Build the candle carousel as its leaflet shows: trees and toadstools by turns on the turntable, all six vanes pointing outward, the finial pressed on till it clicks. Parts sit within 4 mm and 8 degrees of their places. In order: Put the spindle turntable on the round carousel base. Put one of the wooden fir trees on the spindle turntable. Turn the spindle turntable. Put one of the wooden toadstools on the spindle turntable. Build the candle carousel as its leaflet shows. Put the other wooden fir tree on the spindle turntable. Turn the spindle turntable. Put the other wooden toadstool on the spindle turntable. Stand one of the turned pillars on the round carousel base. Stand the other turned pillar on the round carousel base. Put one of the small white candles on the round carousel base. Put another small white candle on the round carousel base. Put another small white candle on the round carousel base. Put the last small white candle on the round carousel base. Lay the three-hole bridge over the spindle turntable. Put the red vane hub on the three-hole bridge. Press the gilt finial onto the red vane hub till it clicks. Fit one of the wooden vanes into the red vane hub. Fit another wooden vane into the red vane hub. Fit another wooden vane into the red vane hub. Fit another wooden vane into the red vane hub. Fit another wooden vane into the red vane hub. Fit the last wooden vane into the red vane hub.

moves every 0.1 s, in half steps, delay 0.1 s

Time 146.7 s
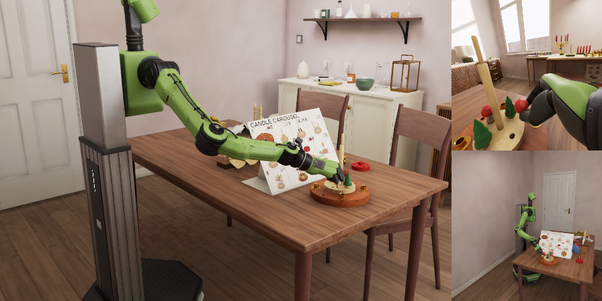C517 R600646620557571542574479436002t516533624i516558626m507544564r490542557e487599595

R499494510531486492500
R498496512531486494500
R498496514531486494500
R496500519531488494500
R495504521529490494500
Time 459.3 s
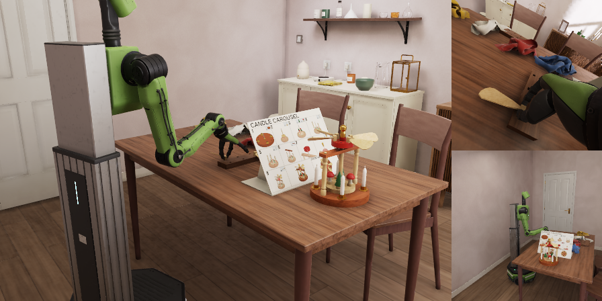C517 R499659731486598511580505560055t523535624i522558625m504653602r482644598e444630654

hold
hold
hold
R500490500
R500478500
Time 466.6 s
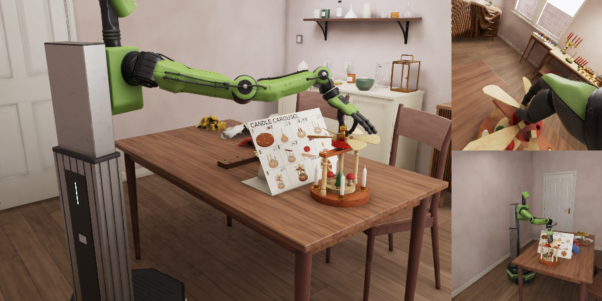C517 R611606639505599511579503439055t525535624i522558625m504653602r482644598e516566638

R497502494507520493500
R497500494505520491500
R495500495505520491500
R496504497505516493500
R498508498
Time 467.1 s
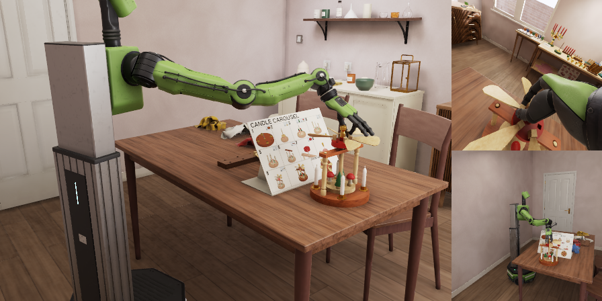C517 R611607638514598515567502425055t525535624i522558625m504653602r482644598e515571636

R500510500
R500510500500500500500
R500510500
R498512500
R498510500
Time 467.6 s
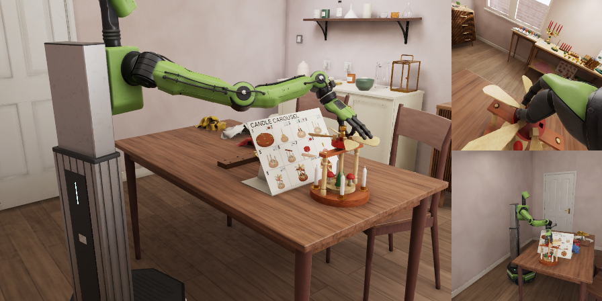C517 R611609638516597516564502423055t525535624i522558625m504653602r482644598e514572635

hold
R500500500
hold
R500500500
hold
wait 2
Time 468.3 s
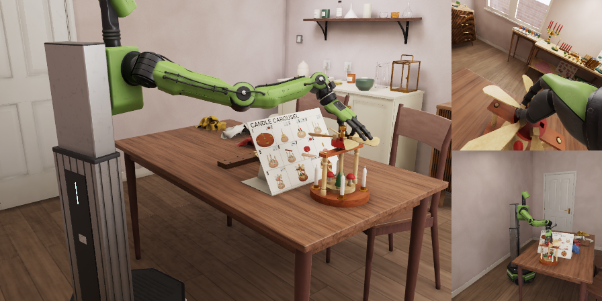C517 R611610638516597516564502423055t526535624i522558625m504653602r482644598e514572636

Rt498494500i500504500
Rt497493499
Rt497493499i499504500
Ri500504500
Rt501501501i500502500
hold
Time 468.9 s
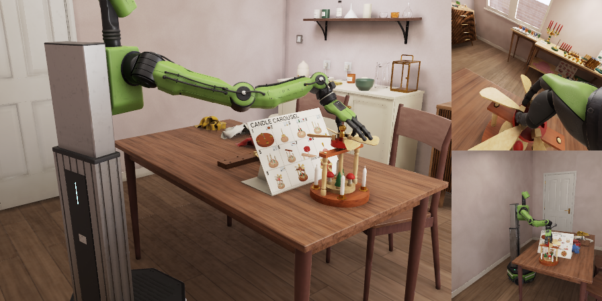C517 R611610638516597516564502423065t523528623i522563625m504653602r482644598e514572636

Rt502504501
hold
Rt500501500
hold
Rt500499500
hold
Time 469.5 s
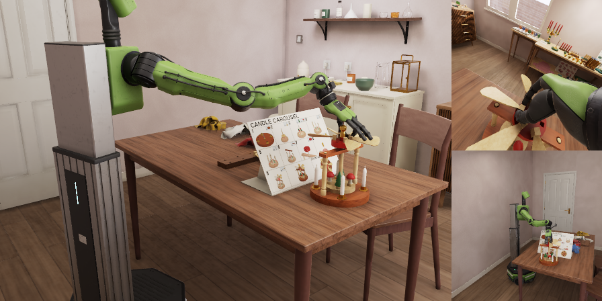C517 R611610638516597516564502423062t525531625i522563625m504653602r482644598e514572636

R500498500
R500490500
R498480500
R499470504t499500500i500499500
R497464510500496498500
R496468533496490497500t498500500
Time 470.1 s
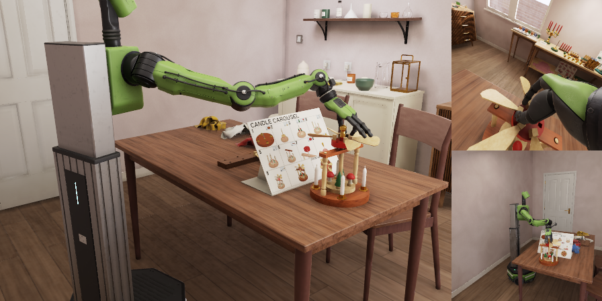C517 R611607638516597516564502423062t524531625i522563625m504653602r482644598e514571635

R491480552493482495500i499499501
R492488562493480495500
R496490559496480497500
R499490551499484496500
R499494540499488496500
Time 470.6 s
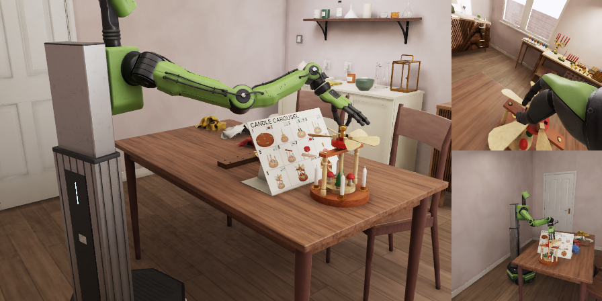C517 R609601650518597514574496433061t523531625i521562626m504653602r482644598e513575638

R501498522
hold
R500500502
R500500500500500500500
B501500501
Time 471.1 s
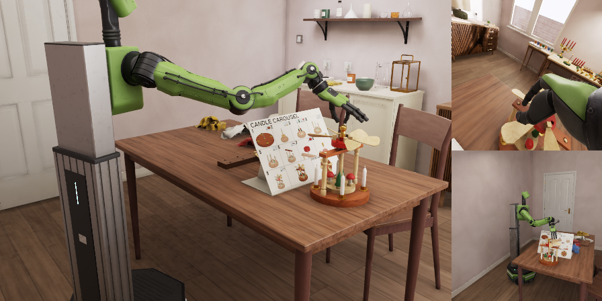C517 R609600655519597515578495437061t523531625i521562626m504653602r482644598e513576639

B509500507
B522500519
R503502508 B538501534
B549502547
R502506514 B555503551
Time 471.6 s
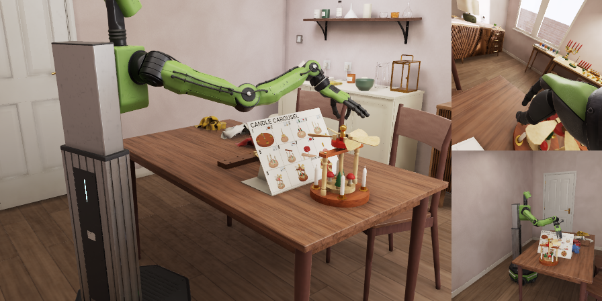C517 R617600682518597517582495443061t523531625i521562626m504653602r482644598e522576660

B555503550
B550503545
B540502536
R497496496 B525502523
hold
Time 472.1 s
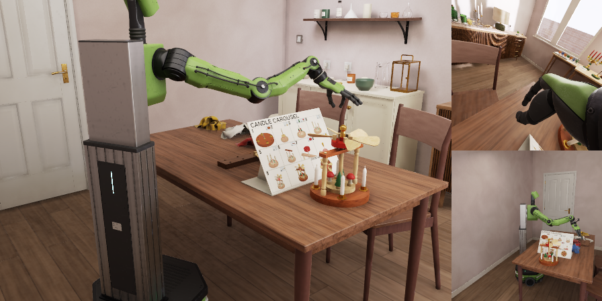C517 R624601734515597518589495455061t523531625i521562626m504653602r482644598e533576697

R499494490
hold
hold
hold
hold
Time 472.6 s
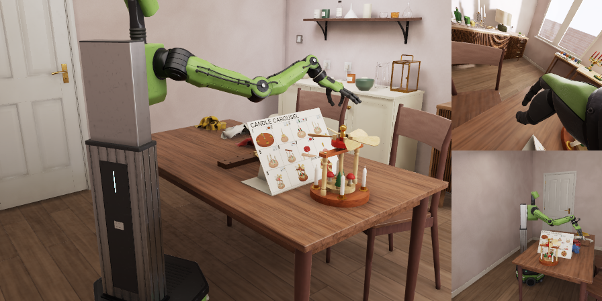C517 R624600733515597519589495455061t523531625i521562626m504653602r482644598e533576697

R498498498
hold
hold
hold
R489506508496496501500 B500500500
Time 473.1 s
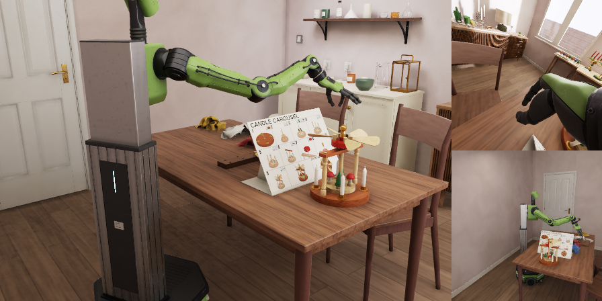C517 R624600733515597519589495455061t523531625i521562626m504653602r482644598e533576697

R473510512490492503500
R459518522486488504500
R447522529485484506500
R434532537483480506500
R425536542483476508500
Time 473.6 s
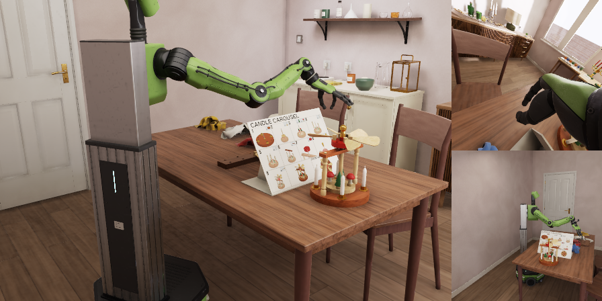C517 R614605738511599510594493465061t523531625i521562626m504653602r482644598e531582697

R417540543483474510500
R413540544483472510500
R411544542485472508500
R410544538487472508500
R410544534487470510500
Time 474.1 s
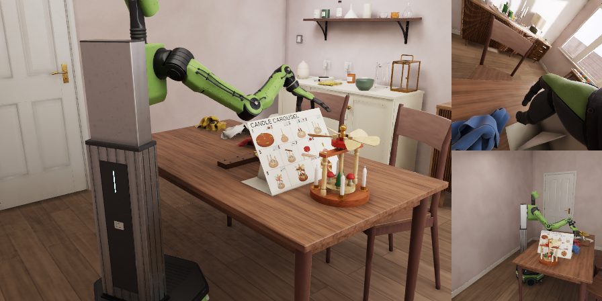C517 R589617748503600495600497493061t523531625i521562626m504653602r482644598e522597696

R409544532489470510500
R407546527491470507500
R406548521491468507500
R405548515491466505500
R406550508493466505500
